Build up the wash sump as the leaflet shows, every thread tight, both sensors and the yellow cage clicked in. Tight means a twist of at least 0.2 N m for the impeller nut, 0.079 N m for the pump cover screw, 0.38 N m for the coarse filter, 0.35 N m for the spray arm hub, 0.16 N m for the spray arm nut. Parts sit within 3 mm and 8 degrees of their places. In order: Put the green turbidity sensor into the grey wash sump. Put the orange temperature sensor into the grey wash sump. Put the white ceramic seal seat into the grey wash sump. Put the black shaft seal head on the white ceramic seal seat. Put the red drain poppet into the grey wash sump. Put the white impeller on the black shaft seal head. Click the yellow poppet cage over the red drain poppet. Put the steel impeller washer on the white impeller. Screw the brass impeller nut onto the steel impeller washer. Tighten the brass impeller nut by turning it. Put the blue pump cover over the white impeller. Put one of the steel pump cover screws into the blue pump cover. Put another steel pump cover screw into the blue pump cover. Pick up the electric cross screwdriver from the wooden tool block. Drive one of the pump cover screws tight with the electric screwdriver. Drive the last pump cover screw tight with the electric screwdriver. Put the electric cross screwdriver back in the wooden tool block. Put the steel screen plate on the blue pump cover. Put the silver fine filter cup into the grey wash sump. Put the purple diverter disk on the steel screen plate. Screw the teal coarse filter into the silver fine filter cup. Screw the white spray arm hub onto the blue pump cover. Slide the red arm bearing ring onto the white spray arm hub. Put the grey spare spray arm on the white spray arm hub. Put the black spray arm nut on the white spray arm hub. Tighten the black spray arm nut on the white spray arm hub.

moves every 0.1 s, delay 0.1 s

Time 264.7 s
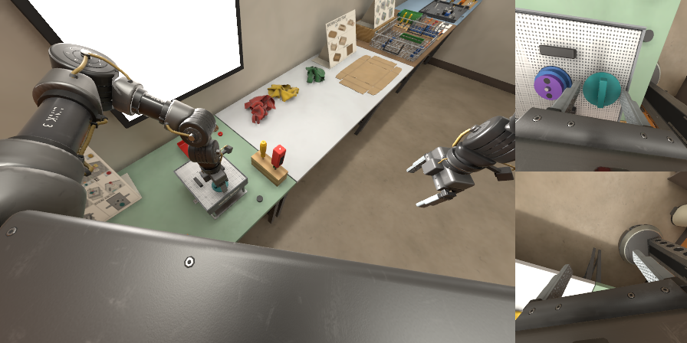C559 R622621308500600500479500402110e652534260 L461657329502600501561500421073e410553338

hold
hold
L500499501
L500496500
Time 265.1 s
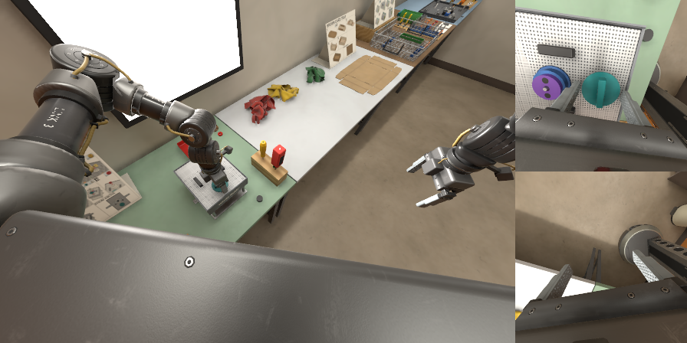C559 R621621308500600500479500402110e652534260 L461657329502600501561500421073e410554338

L500493500
L500489500
L498485499
L492481498
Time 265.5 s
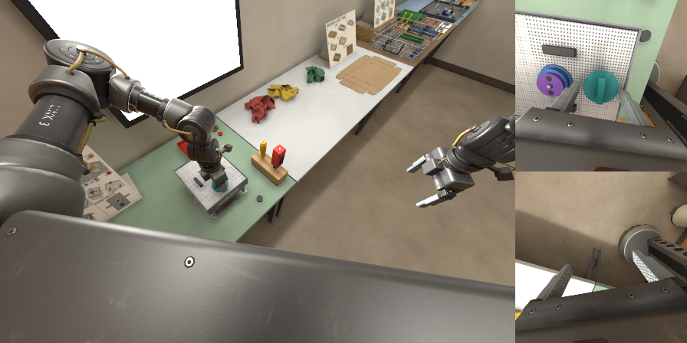C559 R621621308500600500479500402110e652534260 L461654329502600501561500421073e410552338

L483479494500499500500
L468488489500498500500
L455500485499497500500
L448507482499497500500
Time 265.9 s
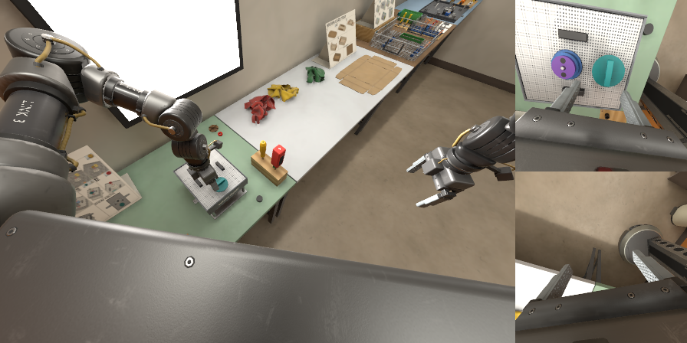C559 R621622308500600500479500402110e652534260 L452648326502600502563500422073e401546336

Re500499500 L446508482500497500500e443513468
L446507482500497500500e441513461
L447507482500497501500
L448507482500497501500
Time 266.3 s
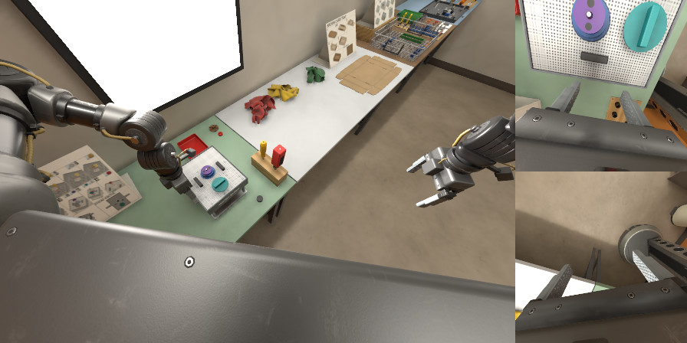C559 R622621308500600500479500402110e653534260 L430650318502600501566500425073e379551323

L447508481500497501500e449510446
L447508481499497500500e452509440
L446507482499497500500
L446507483500497500500
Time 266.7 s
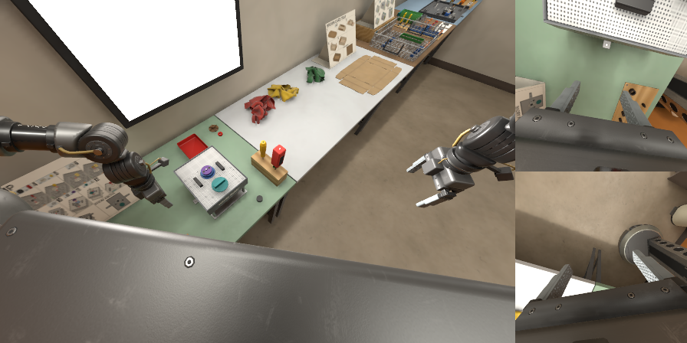C559 R621621308500600500479500402110e652533260 L409653311501600501569499428073e358554301

L447507482500497501500
L448507482500497501500
L448507482500497501500
L447507482500497500500
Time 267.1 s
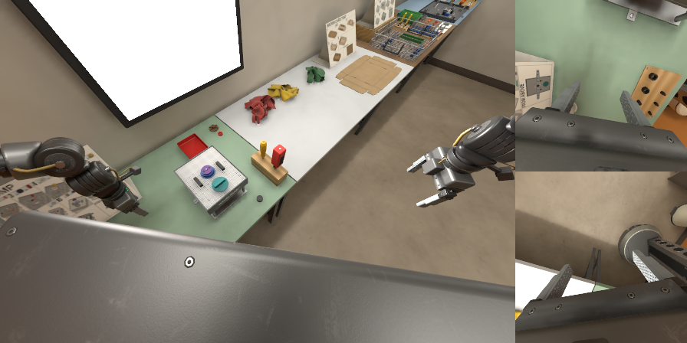C559 R621621308500600500479500402110e652534260 L387656304501600500572500431073e346554276

L447507482500497500500
L447507482
L447507482500498501500
L447507482500497501500e499499467
